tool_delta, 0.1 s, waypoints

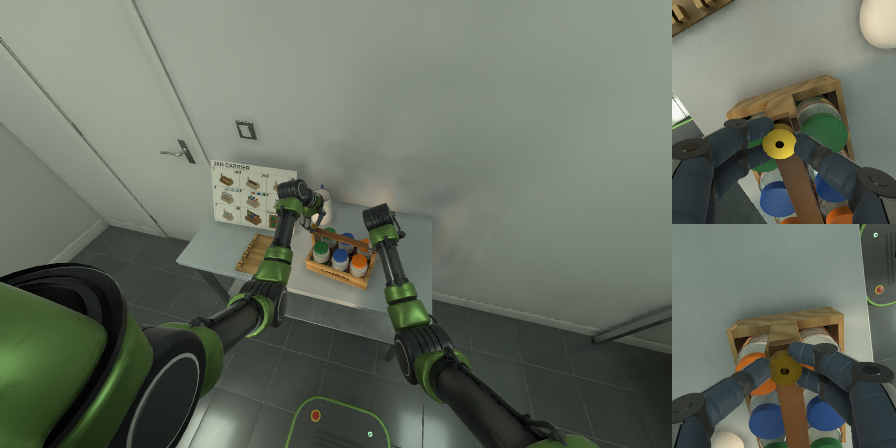R 149 742 528, 0 100 0, -43 0 -90, 14, tips 0 -17 143, 12 12 145, -12 15 145. L -85 742 626, 0 100 0, 70 0 71, 13, tips 0 14 144, 12 -16 146, -12 -15 145. Base. Head 15 49. Camera 935, 0 76 65, 100 0 0

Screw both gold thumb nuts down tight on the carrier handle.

R500500499501500525486t500522490i500482492m500480491 L500499499500500525488t500469482i500525488m500523489 B500500500 E500500
